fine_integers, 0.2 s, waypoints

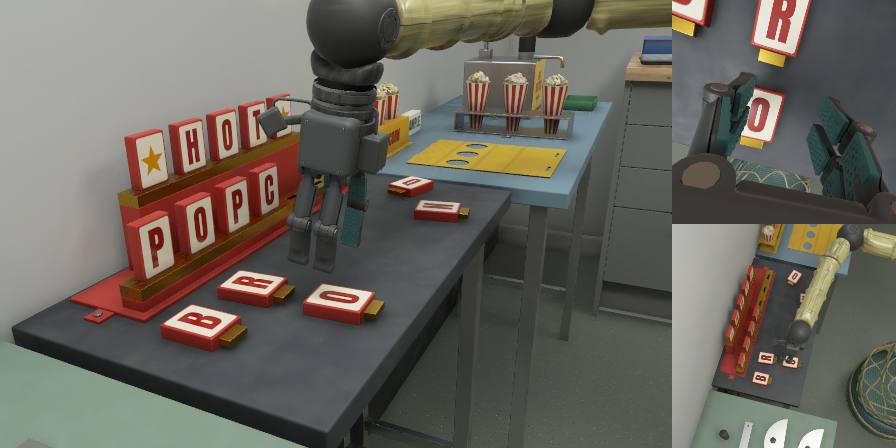R 644 314 71, 15 3 -99, 25 -97 1, 61. Camera 254 782 320, 59 -73 -35, -78 -62 -2
64408,31431,7052,-30989,-3978,-2450,6114

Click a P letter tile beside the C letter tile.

63021,32581,6565,-31206,-4167,17,6115
